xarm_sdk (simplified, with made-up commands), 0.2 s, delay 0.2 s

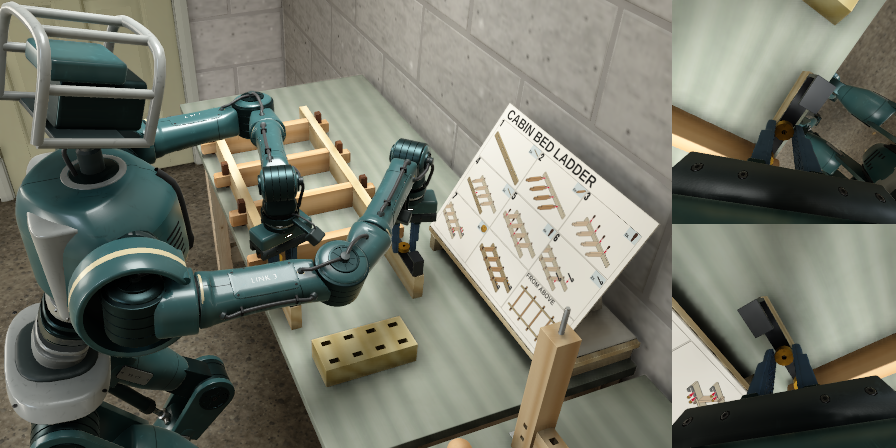R 576 -27 78, 0 0 -100, -96 28 0, 24. L 323 -24 77, 0 0 -100, -95 -30 0, 24. Base. Camera 66 -1011 964, 28 75 -60, 94 -35 0
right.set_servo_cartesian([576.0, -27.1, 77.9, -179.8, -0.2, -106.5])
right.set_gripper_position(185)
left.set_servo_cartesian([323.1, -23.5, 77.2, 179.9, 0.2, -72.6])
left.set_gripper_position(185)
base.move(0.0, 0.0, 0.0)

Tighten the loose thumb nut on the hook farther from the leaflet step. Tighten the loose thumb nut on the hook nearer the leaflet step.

right.set_servo_cartesian([575.4, -25.8, 77.9, -179.8, -0.2, -105.1])
right.set_gripper_position(301)
left.set_servo_cartesian([323.9, -23.8, 77.2, 180.1, 0.1, -71.6])
left.set_gripper_position(301)
